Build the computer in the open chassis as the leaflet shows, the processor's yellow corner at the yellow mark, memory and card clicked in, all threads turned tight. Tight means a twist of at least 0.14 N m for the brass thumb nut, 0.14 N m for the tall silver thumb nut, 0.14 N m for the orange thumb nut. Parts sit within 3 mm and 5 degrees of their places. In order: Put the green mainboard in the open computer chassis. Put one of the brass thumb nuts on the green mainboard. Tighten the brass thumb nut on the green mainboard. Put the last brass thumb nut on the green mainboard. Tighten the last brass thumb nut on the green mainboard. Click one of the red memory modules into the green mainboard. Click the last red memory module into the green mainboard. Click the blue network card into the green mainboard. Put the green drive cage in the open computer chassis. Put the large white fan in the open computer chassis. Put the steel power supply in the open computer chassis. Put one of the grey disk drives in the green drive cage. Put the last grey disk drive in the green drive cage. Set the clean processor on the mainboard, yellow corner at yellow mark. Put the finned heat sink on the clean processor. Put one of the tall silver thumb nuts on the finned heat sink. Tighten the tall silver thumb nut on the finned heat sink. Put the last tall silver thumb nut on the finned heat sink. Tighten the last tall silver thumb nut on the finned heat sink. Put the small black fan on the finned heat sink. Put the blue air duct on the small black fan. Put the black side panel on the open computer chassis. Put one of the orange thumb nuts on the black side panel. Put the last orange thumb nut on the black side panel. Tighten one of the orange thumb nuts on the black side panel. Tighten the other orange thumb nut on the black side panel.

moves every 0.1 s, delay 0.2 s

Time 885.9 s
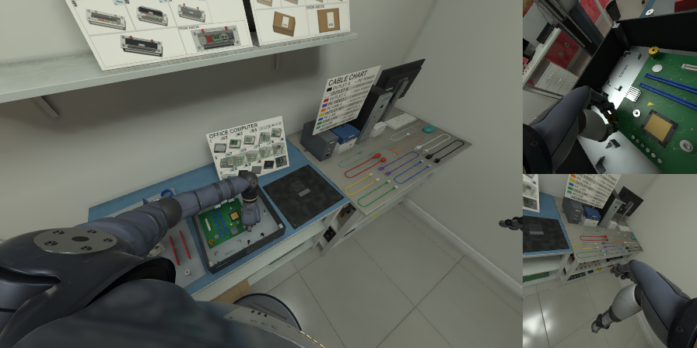C551 R629592279500600500536500593096t515488623i521606624m504606625r487607622l472604602e627552176 L485689339503599513518487597012t516467624i524441625m506440625r490459556l478459551e434614313

L501499499499513501500t498483494i498507498m500508497
L501500499500503500500t498483494
hold
Lt498487496i499506498m500506497
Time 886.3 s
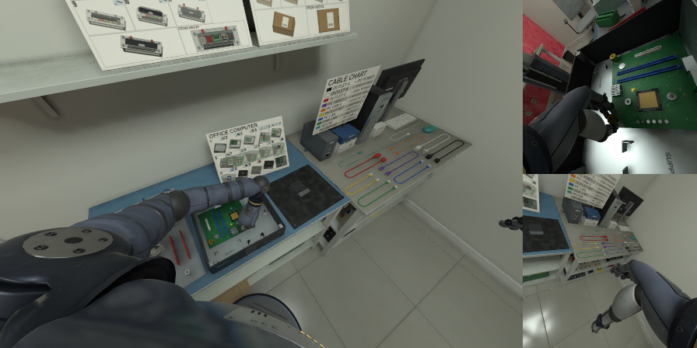C551 R629592279500600500536500593096t515488623i521606624m504606625r487607622l472604602e627552176 L485689339507599510557488581012t515467624i524441625m506440625r490457556l478458551e436613315

Lt499496499i500502499m500502499
L502500499500496500500t500501500i500499500m500499500
L502500499500475500500t500502500i500497500m500498500
L502500499500453500500t500503500i499497500m500497500
